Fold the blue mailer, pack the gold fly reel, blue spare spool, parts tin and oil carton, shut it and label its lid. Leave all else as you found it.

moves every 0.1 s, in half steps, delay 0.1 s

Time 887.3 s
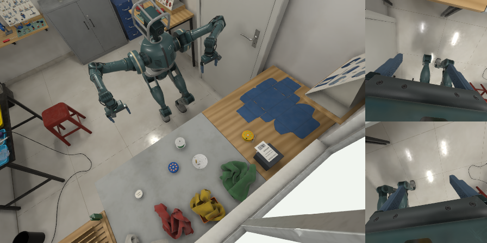C560 R369734404500600500415500447110e333685468 L524731497500600500414500448110e547687568

hold
R500498500 L500498500
R500490500e500490500 L500490500e500490500
R500478500e500478500 L500478500e500478500
R500468500e500468500 L500468500e500468500
R500460500e500462500 L500462500e500462500
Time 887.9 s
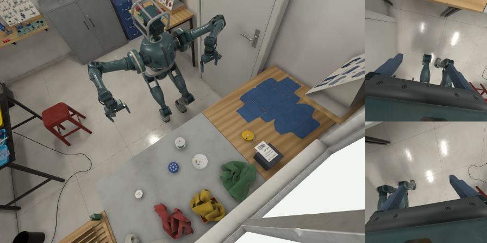C560 R369731404500600500415500447110e333683468 L524729497500600500414500448110e547685568

R500452500e501456502 L500454500e499458498
R500452500e503456501 L500450500e499456498
R500454500e500456500 L500452500e499456498
R500458500e500458500 L500458500e500458500
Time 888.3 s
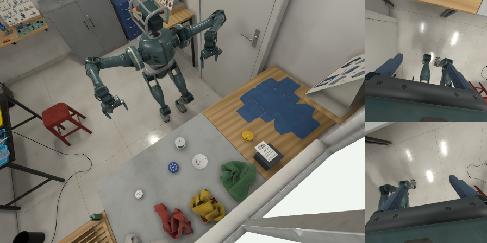C560 R369721404500600500415500447110e333674468 L524719497500600500414500448110e547676568

R500460500e500460500 L500462500e500460500
R500460500e500460500 L500460500e500460500
R500462500e500460500 L500460500e500460500
R500460500e500460500 L500460500e500460500
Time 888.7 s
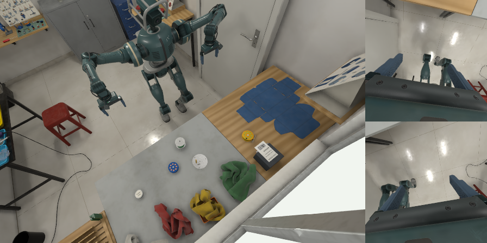C560 R369712404500600500415500447110e333665468 L524709497500600500414500448110e547667567

R500460500e500460500 L500462500e500460500
R500460500e500460500 L500460500e500460500
R500462500e500460500 L500460500e500460500
R500462500e500462500 L500462500e500462500
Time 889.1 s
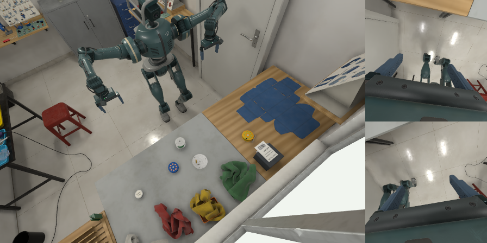C560 R369703404500600500415500447110e333656468 L524700497500600500414500448110e547658567

R500462500e500462500 L500464500e500462500
R500462500e500462500 L500462500e500462500
R500462500e500462500 L500462500e500462500
R500462500e500462500 L500462500e500462500
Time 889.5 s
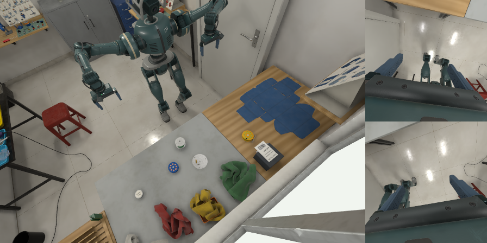C560 R369695404500600500415500447110e333647468 L524692497500600500414500448110e547649567

R500464500e500462500 L500464500e500462500
R500462500e500462500 L500462500e500462500
R500462500e500462500 L500462500e500462500
R500464500e500464500 L500464500e500462500
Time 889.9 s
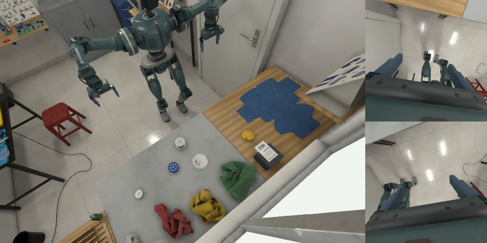C560 R369686404500600500415500447110e333639468 L524684497500600500414500448110e547641568

R500470500e497466499 L500470500e503464501
R500480500e497472499 L500480500e503470501
R500490500e497484499 L500490500
hold
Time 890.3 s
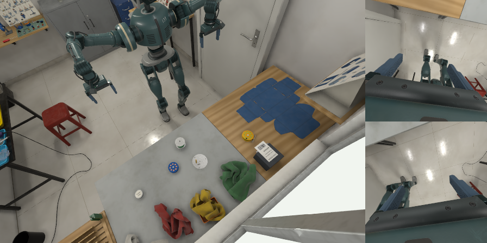C560 R369680404500600500415500447110e333631468 L524677497500600500414500448110e547633568

hold
L500498500
hold
hold
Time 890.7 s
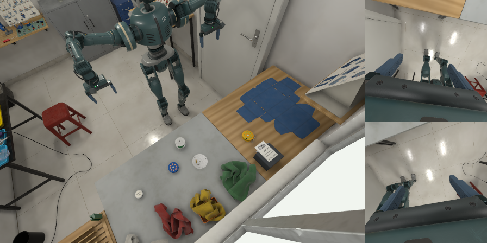C560 R369679404500600500415500447110e333631468 L524677497500600500414500448110e547633568

hold
L499504498500502500500
L499508496499504498500e503510493
L499514491499506496500e505516489
L499520488499510496500e506520484
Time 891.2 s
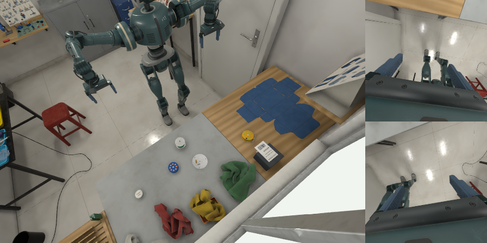C560 R369679404500600500415500447110e333631468 L524678496501600500413501450110e548633567

L498526487499512496500e508522483
L496530483497514495500e508526483
L495536479497516495500e508534480
L495540479495516493500e509542477
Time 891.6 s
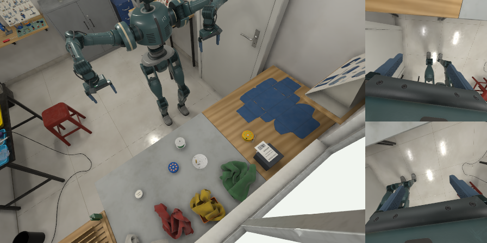C560 R369679404500600500415500447110e333631468 L523684493504600498409503459110e549638563

L494542477495518493500e510548476
L490544475494520495500e510550479
L489546473491520494500e507556478
L489548473489520495500e506566481
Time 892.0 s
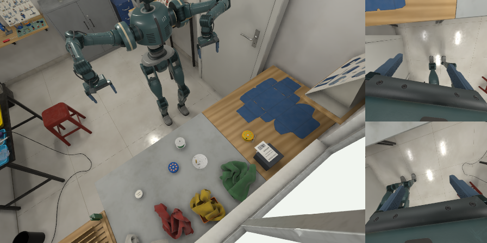C560 R369679404500600500415500447110e333631468 L521694487508599493404506472110e551648558

L489548473488520496500e505574482
L489546473487518495500e501572484
Re501500502 L488546475485516496500e499574491
L489546476483514497500e497580499
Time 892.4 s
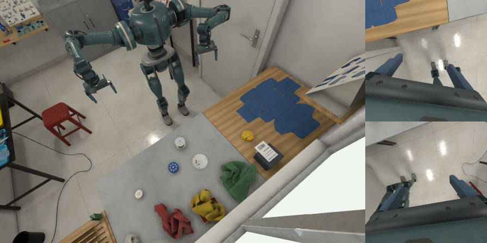C560 R369679404500600500415500447110e333630468 L519704481510598483401508486110e552664554

L494542477483510497500e493578500
L498540482483508497500e489578505
L501538487483506497500e487580513
L505536489483502497500e484580518
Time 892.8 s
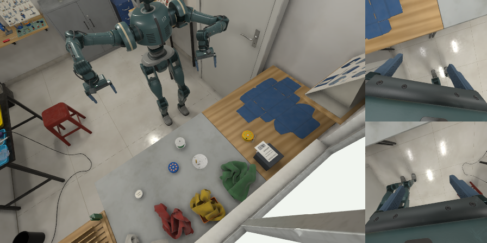C560 R369679404500600500415500447110e333631468 L517713477510595470401508492110e551681554

L510534493485500496500e481576522
L514534500487496495500e479570526
L521532505487494495500e477566530
L524528510488492493500e477560533
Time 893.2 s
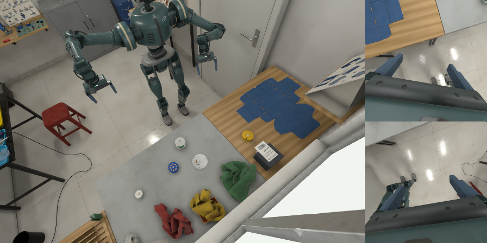C560 R369679404500600500415500447110e333631468 L520721476513590459401510490110e547698559

L526528514490490492500e475554534
L528526517493490493500e475548534
L530524519494490492500e477544533
L529522521495490493500e478538532
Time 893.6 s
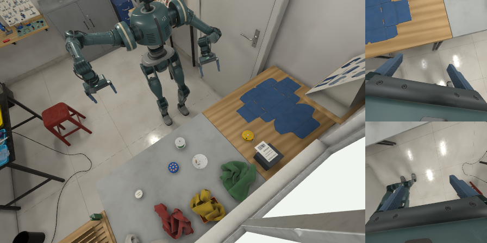C560 R369679404500600500415500447110e333630468 L526727479521586454403514482110e541710567

L527520522495490493500e478532532
L525516522497490492500e480526528
L522514521498492494500e483520524
L517512518499492496500e486516519
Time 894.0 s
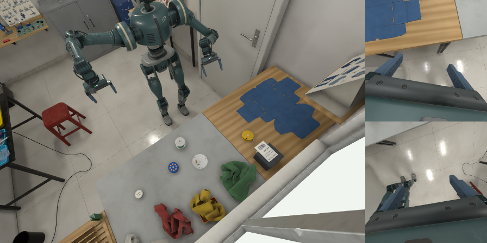C560 R369679404500600500415500447110e333631468 L532731484529584453405518475110e536717574

L513510513501494497500e489512512
L508504509501496497500e493506507
L503502505e498502504
L501500502e501502502
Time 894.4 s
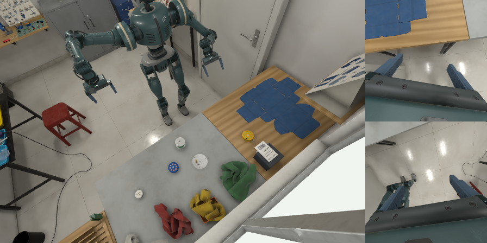C560 R369679404500600500415500447110e333630468 L534733487532583455406520471110e534720577

hold
hold
L500500500
Le489510498
Le467532491
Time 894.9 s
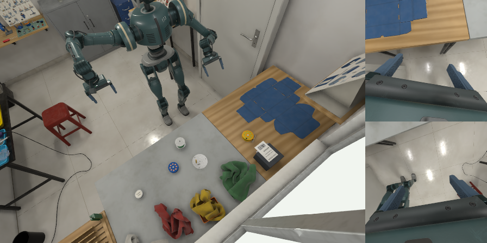C560 R369679404500600500415500447110e333631468 L535733487532583455407520471110e534720577

Le447546483
Le439548478
Le437544475
Le433542473
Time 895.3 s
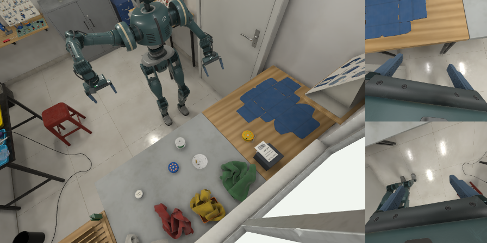C560 R369679404500600500415500447110e333631468 L535733487532583454406520471110e524729574

Le431536470
Le430530468
Le435524469
Le459514479
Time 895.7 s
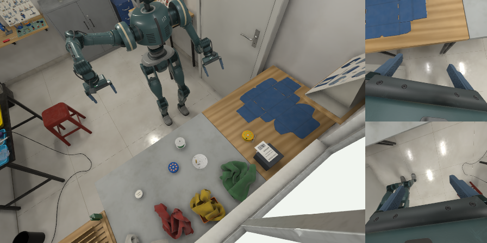C560 R369679404500600500415500447110e333631468 L535733487532583454406520471110e509737568

hold
L500500500
hold
hold
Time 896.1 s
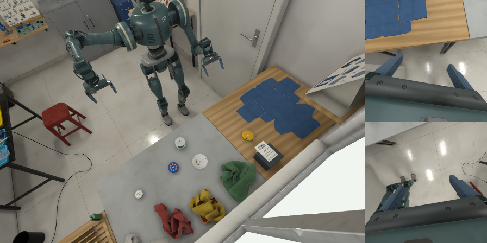C560 R369679404500600500415500447110e333631468 L535733487533583455407521471110e504738565

hold
R494504502500502500500
R482514505501508502500
R467526513503514505500
R456542520506518505500
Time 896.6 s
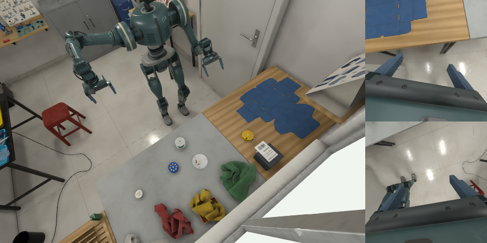C560 R367681404499600501413500451110e332632469 L535733487533583454407521471110e504738565

R448556526507524507500
R446572534508528509500
R452588543511528509500
R463600549511528509500e460576515
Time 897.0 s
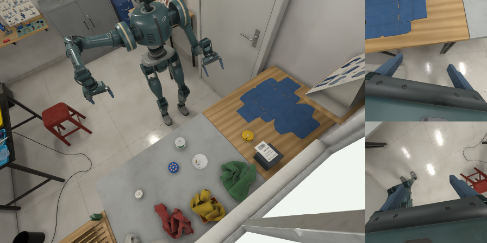C560 R356695411494600507405497468110e324640472 L535733487532583454407521471110e504738565

R484608555511526509500e466588511
R511614558511524509500e477592506
R536614560508518509500e489598498 L500502500
R565606560504512509500e505606489
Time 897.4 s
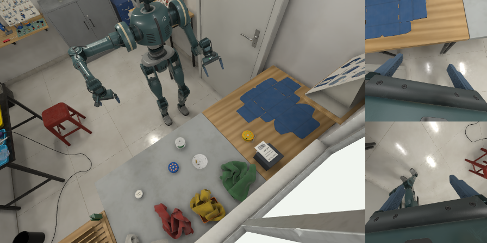C560 R355720423490598517401492486110e317658474 L535733487533583455407521471110e504738565

R592594556499506506500e519608485
R617580554492500503500e536602475 L500500500
R630562552488496501500e551592468
R643538550483494497500e563582462
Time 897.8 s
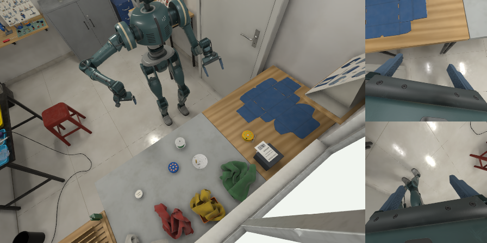C560 R377739435486598514401487489110e321681471 L535733487533583455407521471110e504738566

R645518549478492493500e572568460
R639500548475490488500e578554461
R629488547474488486500e576538463
R618480548474488484500e577526464
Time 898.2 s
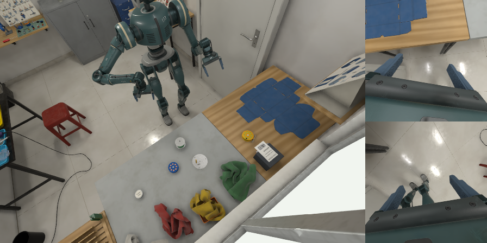C560 R407742445491599496402490484110e337697462 L535733487533583455407521471110e504738565

R601472545476490483500e571516469
R582472538482492484500e561510475
R563476532485492486500e550504481
R545480527488494489500e536502485
